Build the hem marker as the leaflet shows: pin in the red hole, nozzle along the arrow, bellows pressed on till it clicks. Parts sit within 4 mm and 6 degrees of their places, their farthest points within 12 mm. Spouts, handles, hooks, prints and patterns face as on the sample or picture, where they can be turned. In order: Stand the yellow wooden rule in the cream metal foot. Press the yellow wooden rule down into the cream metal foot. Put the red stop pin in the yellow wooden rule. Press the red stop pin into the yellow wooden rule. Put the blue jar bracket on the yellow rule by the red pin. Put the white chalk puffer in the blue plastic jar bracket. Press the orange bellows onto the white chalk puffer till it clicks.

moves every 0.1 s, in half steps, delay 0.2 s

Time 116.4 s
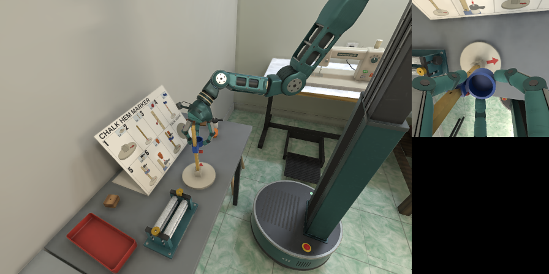C539 R485626398484597482580524555052t500466652i530517653m471517652e574579422

R500498500t500499500
R501492502
R504482505
R507466510
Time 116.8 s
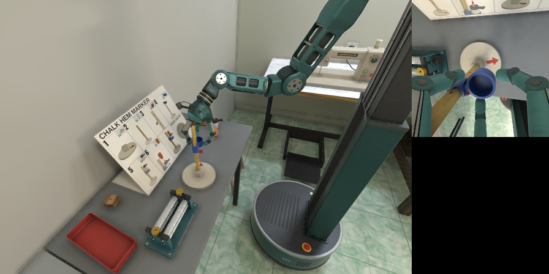C539 R485625398484597482580524555057t500464652i532518653m468518653e574579422

R508456519i499499500m501499500
R510460542501500502500t500501500
R514472567504500502500
R520496582510500507500
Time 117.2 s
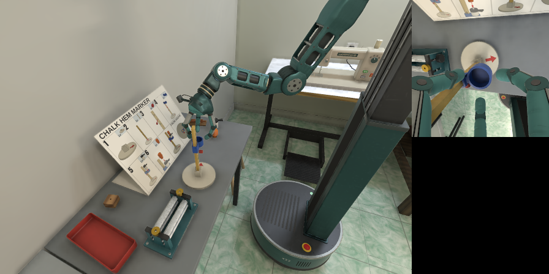C539 R487617402483597482580524555056t500464652i531518653m469518653e575580424

R526518590515502511500
R528534590519502513500
R528540590521502512500
R530544589521504509500
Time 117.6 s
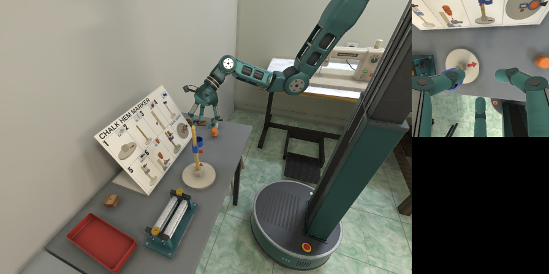C539 R491620421476597491578524557055t500464652i530518653m469518653e583583428

R527546589520504508500
R527548589521504505500
R529550588523506501500
R529550588523506498500
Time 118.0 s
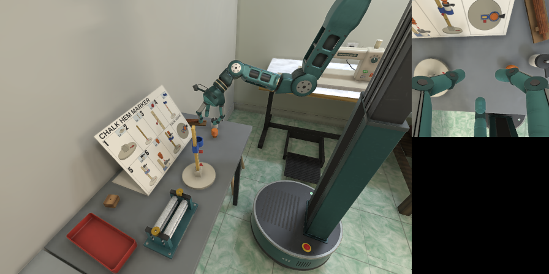C539 R497629439471596506579521558055t500464652i530518653m469518653e591585429

R529548585522506496500
R527546582520506493500
R523544577519506492500
R518536566515506494500
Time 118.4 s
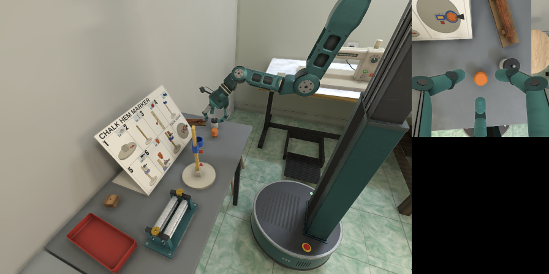C539 R503639458474594521581510557055t500464652i530518653m469518653e594585431

R515528551513504493500
R512518533509502496500
R507512520505502496500
hold
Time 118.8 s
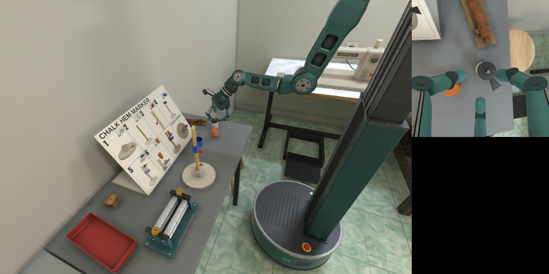C539 R507645469479593530583501556055t500464652i530518653m469518653e593585433

R501500502
hold
R500500500
R500502500
R498508504
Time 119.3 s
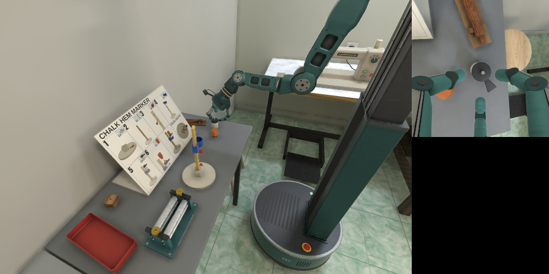C539 R507646470480593531584500555055t500464652i530518653m469518653e592585433

R496516505
R494528509
R494536512501498502500
R492536513
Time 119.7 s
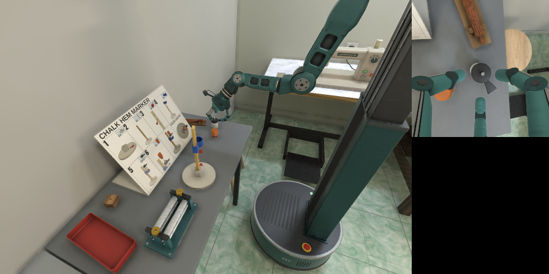C539 R507648471480593531584500555055t500464652i530518653m469518653e591584434

R494534512
R493526510
R495520506
R497510502
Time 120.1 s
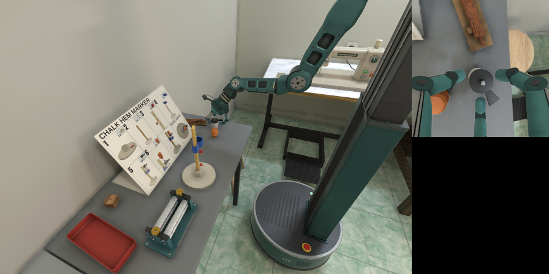C539 R505656474479593531583500556055t500464652i530518653m469518653e588583436

R500504500
hold
hold
Rt500505500i496497500m505497500
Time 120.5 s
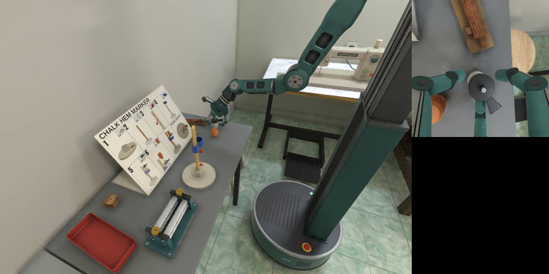C539 R505658474479593531583500556055t500464652i530518653m469518653e587583436

hold
Rt500505500i495497500m505497500
Rt500505500i495497500m505497500
Rt500505500i496497500m505497500
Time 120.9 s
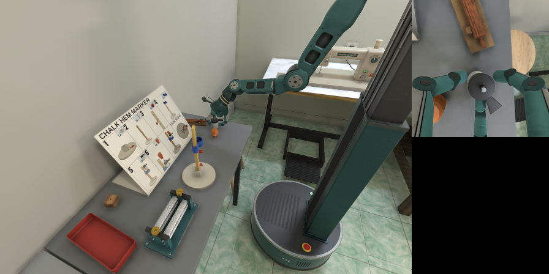C539 R505658474479593531583500556045t500469652i526515653m474515653e587583436

Rt500505500i495497500m505497500
Rt500499500i499500500m502499500
Rt500503499i495497498m505497498
Rt500507497i491495496m509495496
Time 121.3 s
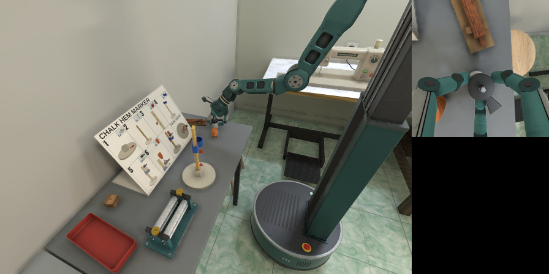C539 R505658474479593531583500556038t500473653i524514653m477513653e587583436

hold
R498494501
R500486500
R500468500
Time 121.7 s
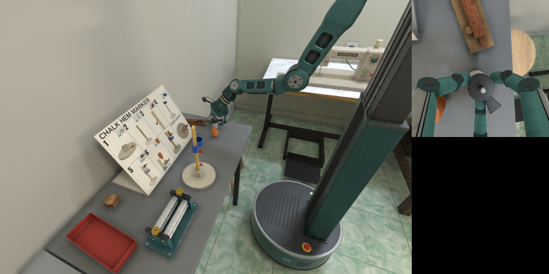C539 R505657474479593531583500556035t500474652i523513652m478513653e587583436

R499450496500498500500
R498436487500492500500
R496436471498480501500
R493442456498472501500
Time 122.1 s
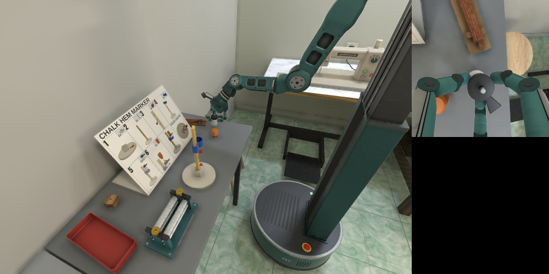C539 R504648473478593531582500558035t500474652i523513652m478513652e589584435

R489446444498466501500
R487452438498464501500
R486456433498462501500
R487458431498462501500
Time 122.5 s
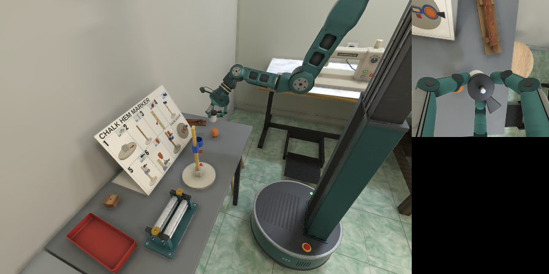C539 R502637462470592524567502575035t500474652i523513652m478513652e591584433

R487458431498462501500
R485458432498464501500
R484460430498464501500
R484460430499462498500
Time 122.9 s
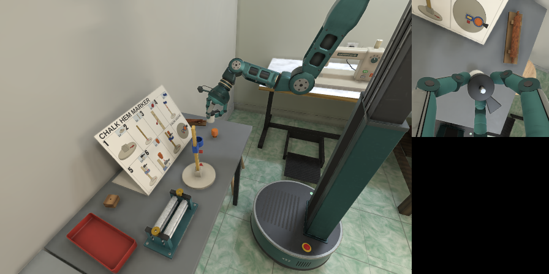C539 R499628447464592515544503590035t500474652i523513652m478513652e589584432

R486460429499462498500
R486460429500462500500
R486462429500462500500
R484462430500464500500
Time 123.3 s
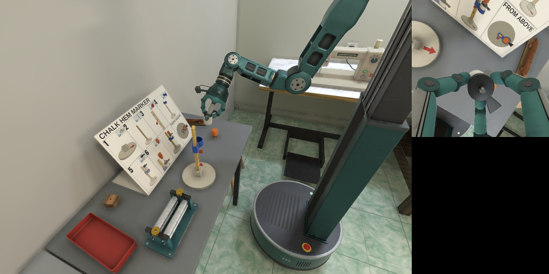C539 R496620432462592505519503598035t500474652i523513652m478513652e584583431

R483462428497464500500
R483464428499462498500
R483468428499462498500
R481474432500464500500
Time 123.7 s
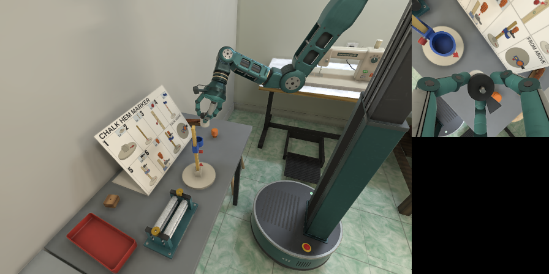C539 R493612417462592494492503600035t500474652i523513652m478513652e575580429

R481482437499466498500
R480494445499470498500
R477510455497478500500i493494497
R479520468498486501500i493494497
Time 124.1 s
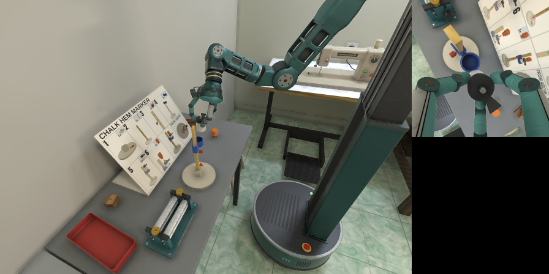C539 R489609404466593486468503595035t500474652i523513652m478513652e566575426

R484522482i493494497
R491516491i493494497
R496506498500500500500i493494497
Ri493494497m507495496
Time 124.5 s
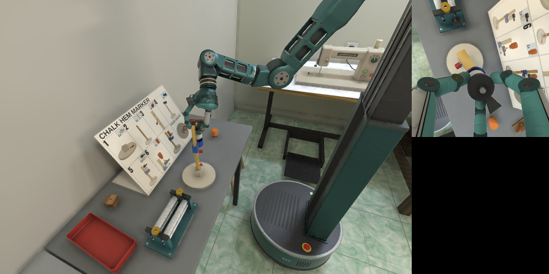C539 R485613399466593483462503592035t500474652i523513652m478512652e563573424

R501498502i493494497m507495496
Ri493494497m507495497
R501502502i493494497m507495497
R498504501500502497500i493494497m507495497
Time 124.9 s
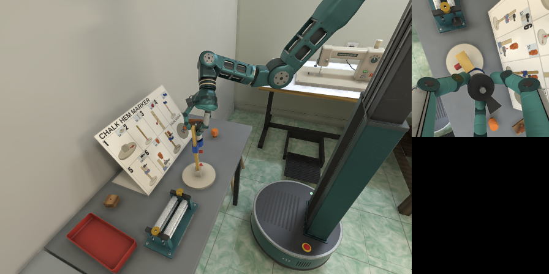C539 R485613399466593483462503592035t500474652i523513652m479512652e563573424

R498508501501502494500i493494497m507495497
R498510501500502493500i493494497m507495497
R500514503501502494500i493494497m507495497
R501516502i493494497m507495497
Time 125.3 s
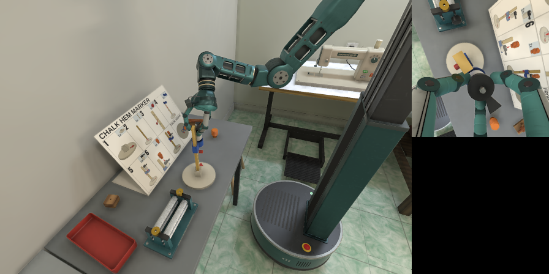C539 R485614399469594483463504593035t500474652i523513652m478512652e562572424

R502516499i493494497m507495497
R502516499i493494497m507495497
R500516500i493493497m507495497
R500514500i493493497m507495497
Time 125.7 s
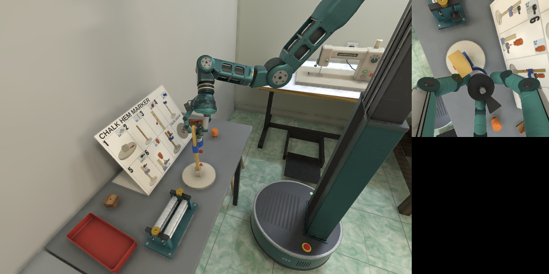C539 R485618399470594484464504593035t500474652i523513652m478512652e562572424

R502510499i493493497m507495497
Ri493493497m507495497
Ri493493497m507495497
Ri493493497m507495497
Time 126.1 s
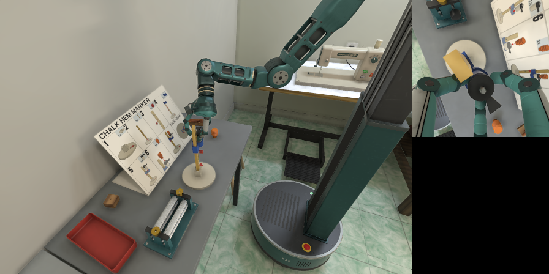C539 R485620399470594484464504593035t500474652i523513652m479512652e562572424

Ri493493496m507495497
Rt500503499i497497499m503497499
Rt500499500i500500501m501500500
Ri501500500m499500500
Rt500499500i501501500m498501500
Rt500498500i502501499m498501500
Rt500497500i502501500m497502500
Rt500493500i506504500m493504500
R498500501
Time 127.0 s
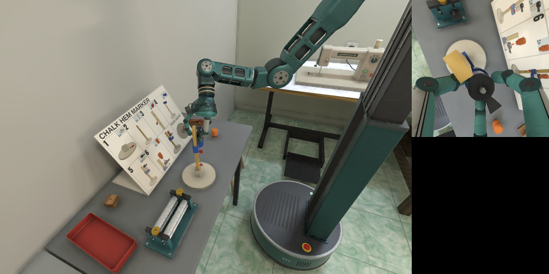C539 R486620399470594484464504593040t500471652i525514652m476514652e562572424

hold
hold
R503494500t500495500i504503500m495503500
R506486501t500494500i505503500m494503500
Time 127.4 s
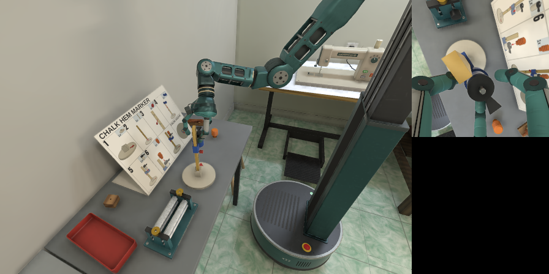C539 R485620399470594484464504593053t500465652i530517653m470517652e562572424

R511472505
R513458508
R522448514
R532444521
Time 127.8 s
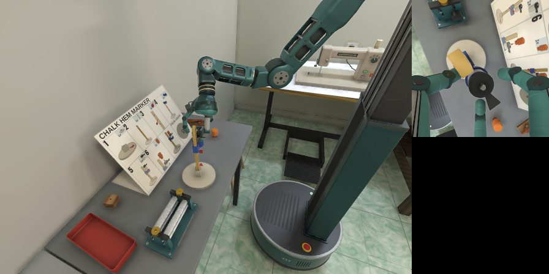C539 R487616400470594484464504593065t500459652i535520653m465520652e563573425

R539456531499508498500t500505500i495497500m504498500
R537480540499520496500t500509500
R531506547497530492500t500504500i495497500m504498500
R525524551497536492500t500504500i495497500m504498500
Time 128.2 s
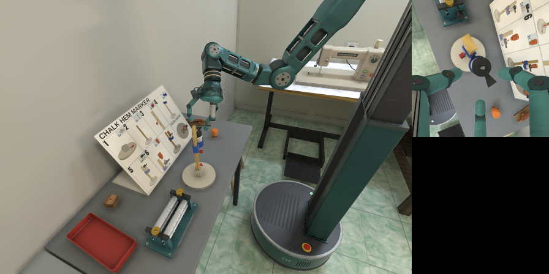C539 R493606405470594485468505594061t500462652i533519653m466520652e568576427

R520536552497538492500t500503500m504498500
R518542552498538494500t500500501i499500500m501499500
R513546552498538494500t500503500i495497499m505497499
R510548552497538492500t500501500i499500500m502499500
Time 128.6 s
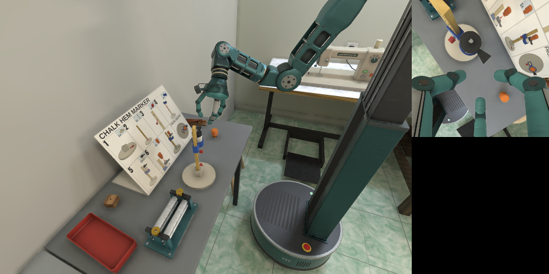C539 R498611415472595490493508599049t500468652i528516653m470517652e576580429

R508550551499538491500t500503499i497498499m503498499
R505550551499538491500t500499500i502501500m500500501
R504550549499538491500t500499500
R504550549497538490500
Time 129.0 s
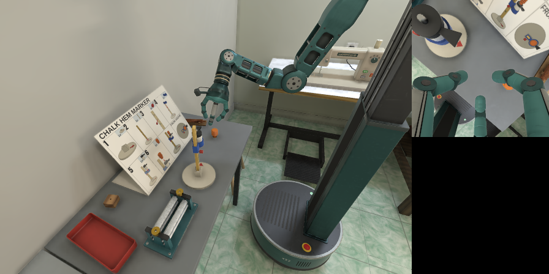C539 R501622426475597496520509597044t500469652i525515652m473515652e581582431

R504550549497536490500
R502550550497536490500
R504550549497536490500
R504550549498536487500
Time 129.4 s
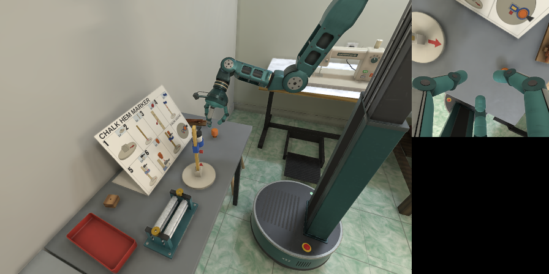C539 R501632437482598499546509588047t500468652i527516652m473516653e582582433

R504548546498536487500
R504546546498534487500
R503540542499530488500
R503532535499526488500
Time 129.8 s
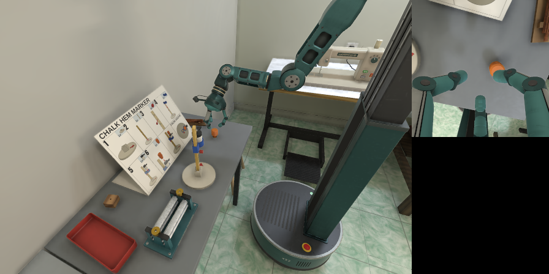C539 R502643447492600500568505573047t500468652i527516652m473516653e580581436

R502524523500518493500
R502516516499512496500
R501510509500506497500
hold
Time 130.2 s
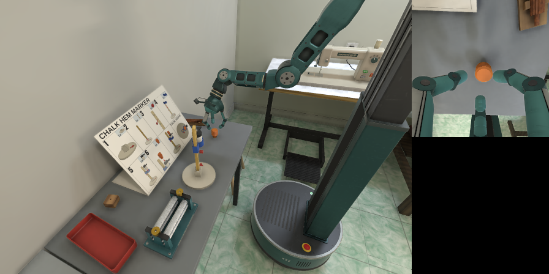C539 R503649453499600500579501561047t500468652i527516652m473516653e577579438

R500500500
hold
hold
R500506500
R500514500
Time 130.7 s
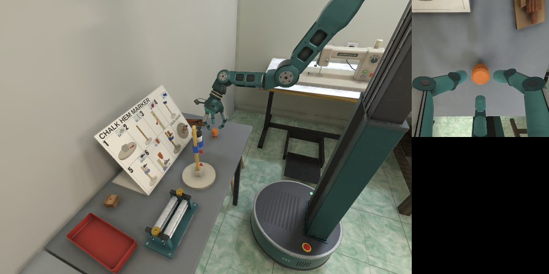C539 R503650454500600500580500560047t500468652i527516652m473516653e577579438

R502524499500502500500
R502532499
R500534500
R500530500
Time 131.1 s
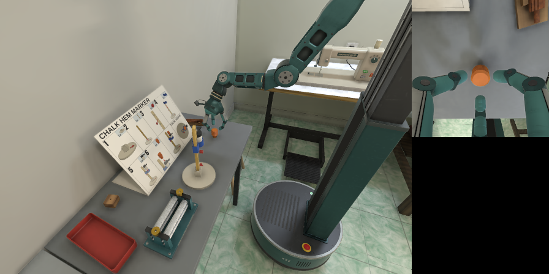C539 R504653454500600500581500559047t500468652i527516652m473516653e576579439

R500524500
R500516500
R500508500
hold
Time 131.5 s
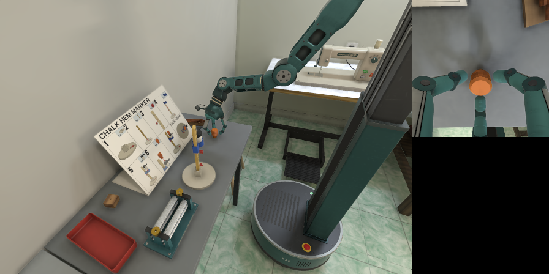C539 R503659454500600500581500559047t500468652i527516652m473516653e574578440

hold
hold
Rt500504500i496498500m505497499
hold
Rt500504500i496498500m505497500
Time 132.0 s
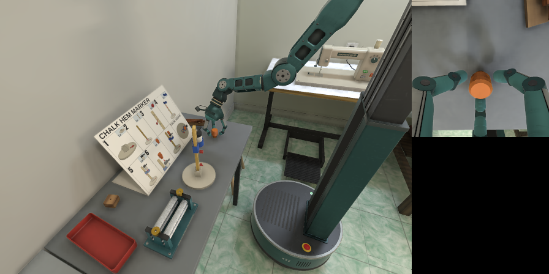C539 R504660454500600500581500559047t500468652i527516652m473516653e574578440

Rt500504500i496498500m504498500
Rt500504500i496498500m504498500
Rt500504500i496498500m504497500
Rt500504500i496498500m504498500
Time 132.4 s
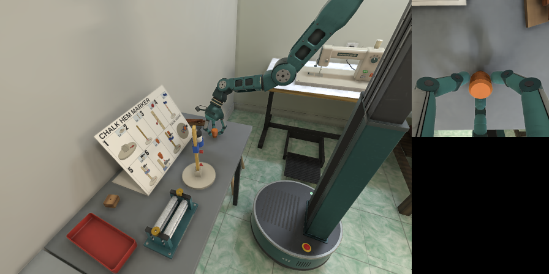C539 R504660454500600500581500559035t500474652i522513652m479512652e574578440

Rt500501500i498499499m502499499
R500500500499500498500t500504498i493496497m506496497
Rt500506497i491495496m509495496
R500496500
R500486500
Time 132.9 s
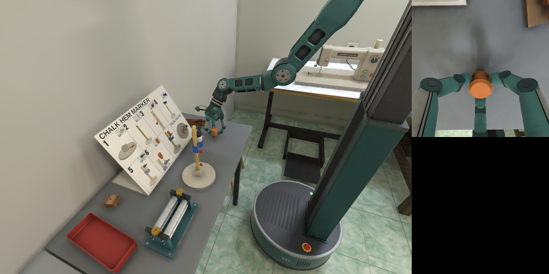C539 R504660454500600500581500559031t500476652i521512652m481511652e574577440

R499466498
R498444494501500502500
R494426482500500503500
R487416462499498506500
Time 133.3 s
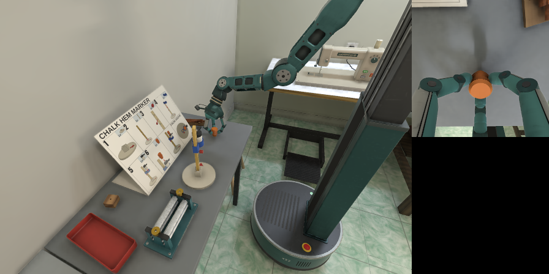C539 R503655454500600500581500559030t500476652i521512652m481511652e576579438

R481412447499498506500
R478412435499496506500
R474414430496496505500
R473416428495494504500
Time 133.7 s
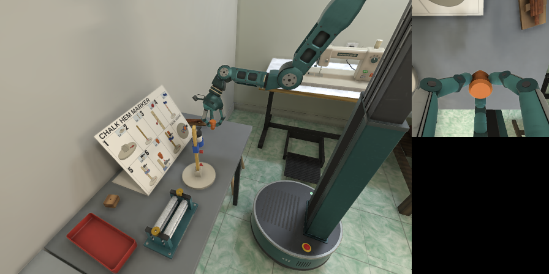C539 R501638445496600500580503560030t500476652i521512652m481511652e579581434

R474416430497494502500
R472414431497496500500
R473416428496496498500
R472418427495496496500
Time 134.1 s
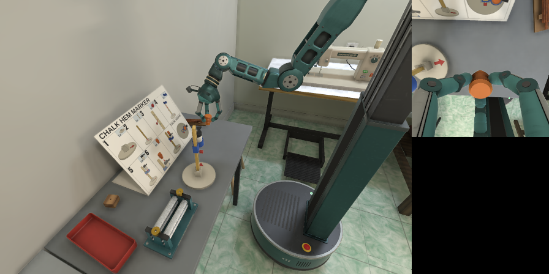C539 R495620431493600498578507563030t500476652i521512652m481511652e574579430

R473428421495494494500
R471438415495494494500
R471462415496496491500
R477490423496496491500
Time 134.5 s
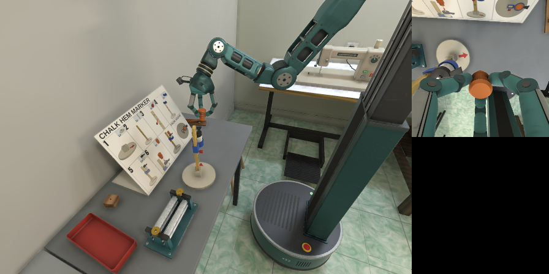C539 R489604415497600495576506565030t500476652i521512652m481511652e564573425

R483510443
R492520469
R498516487499500498500
R500510497
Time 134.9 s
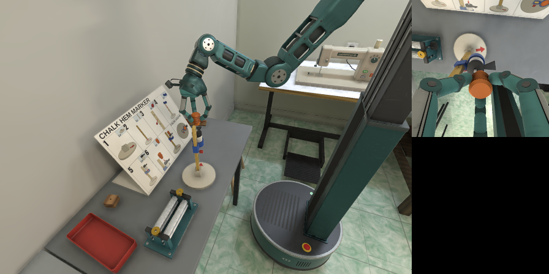C539 R485602400502600493574503567030t500476652i521512652m481511652e558570420

hold
hold
hold
R500504500501500502500
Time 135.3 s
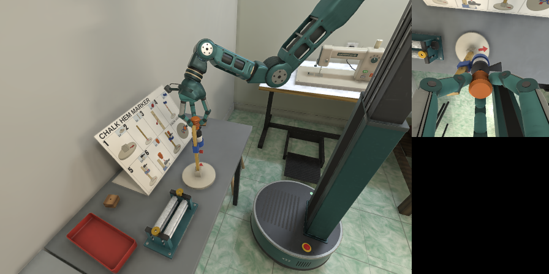C539 R485604400503600492574503567030t500476652i521512652m481511652e558570420

R502508499504500502500
R502510499
R502512499
R502512499
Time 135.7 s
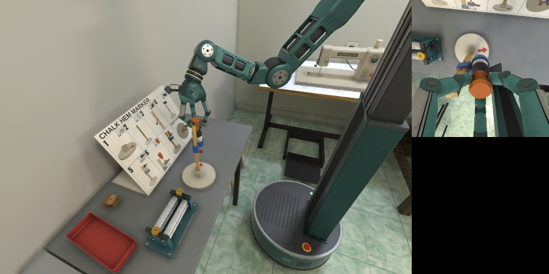C539 R485605399502600494574502567030t500476652i521512652m481511652e559570420

R502512499
hold
hold
hold
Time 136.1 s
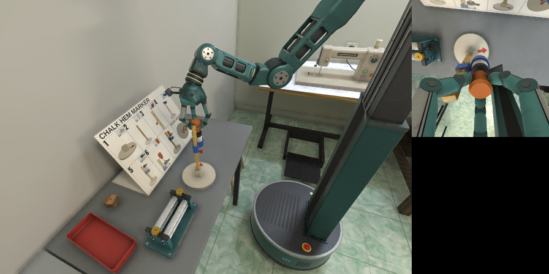C539 R485608399502600494574502567030t500476652i521512652m481511652e560571420

R500506500t500507498i489494495m511494495
R500512500t500514494i481488489m520489489
R502516499t500521489i472484482m528484481
R500518497t500521489
R500524497
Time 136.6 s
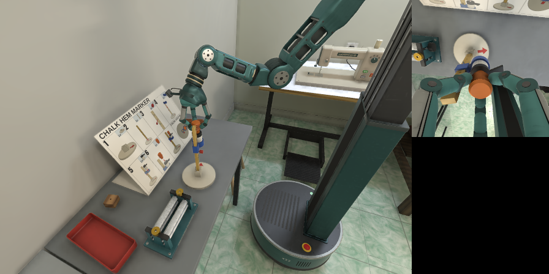C539 R485609399502600494574502567028t500477652i520511652m482511652e560571420

R500528497m527485483
R502532496
R502534496
R504534495
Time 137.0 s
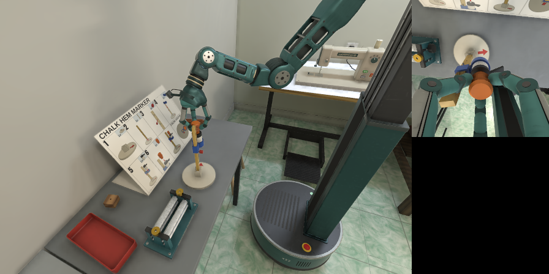C539 R485610399500600494574504567027t500478651i520511651m482510651e560571420

R504534495501500494500
R504526495
R502518496
R502508496
